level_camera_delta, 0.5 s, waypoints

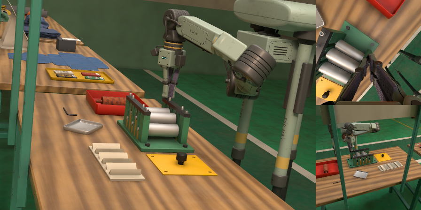R 76 341 1748, 0 100 0, 62 0 78, 5. Base. Camera 474, 3 22 98, 99 -13 0

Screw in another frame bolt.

R500501501500636501502 B500500500
